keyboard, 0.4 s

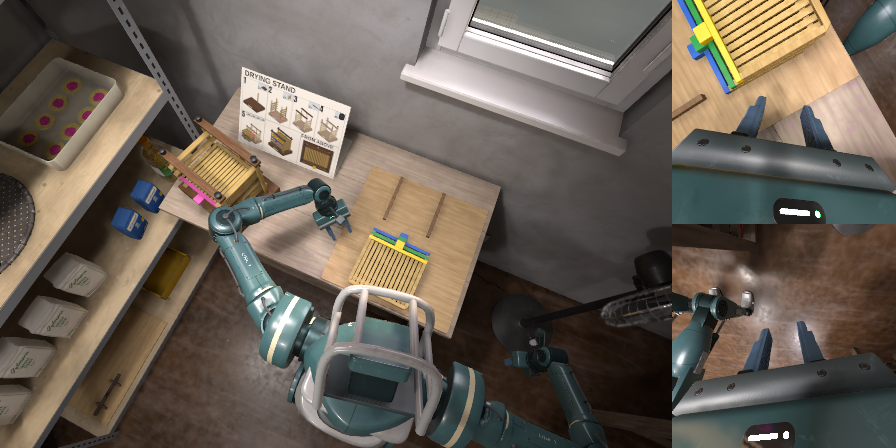R 597 1373 26, -11 99 -4, 99 10 -10, 36. L 20 1252 444, 34 87 -35, -90 19 -40, 49. Base. Camera 1850, 0 93 36, 100 0 0

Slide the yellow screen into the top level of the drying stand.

L> d70 r8 w6 i2 e16 j3
